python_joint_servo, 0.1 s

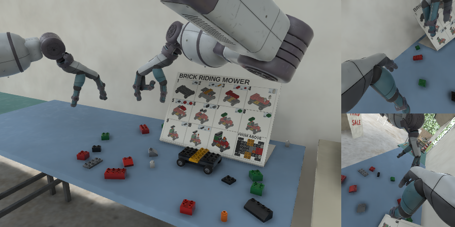R joints 77 20 -74 85 91 -68 -47, 636 136 194, -2 -1 -100, -25 97 -1, 50, tips 22 10 153, 22 107 155, 9 54 92. L joints 10 57 -5 121 42 -65 24, 559 401 166, -1 1 -100, -99 10 1, 119, tips 21 14 152, 30 -130 154, 6 -130 154. Torso joints 535. Base. Camera -119 -468 447, 79 53 -31, 56 -83 -1
right.servo_j([1.342, 0.341, -1.283, 1.486, 1.581, -1.194, -0.828])
right.gripper.move(0.050)
right.move_thumb(0.022, 0.010, 0.153)
right.move_index(0.022, 0.107, 0.155)
right.move_middle(0.009, 0.054, 0.092)
left.servo_j([0.169, 1.001, -0.084, 2.106, 0.735, -1.129, 0.427])
left.gripper.move(0.119)
left.move_thumb(0.021, 0.014, 0.152)
left.move_index(0.030, -0.130, 0.154)
left.move_middle(0.006, -0.130, 0.154)
torso.move(0.535)
base.move(0.000, 0.000, 0.000)

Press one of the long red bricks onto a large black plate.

right.servo_j([1.319, 0.291, -1.321, 1.454, 1.352, -1.008, -0.463])
right.move_thumb(0.021, 0.009, 0.153)
right.move_index(0.022, 0.108, 0.155)
right.move_middle(0.009, 0.054, 0.093)
left.servo_j([0.160, 1.005, -0.077, 2.105, 0.736, -1.120, 0.425])
left.move_thumb(0.021, 0.013, 0.152)
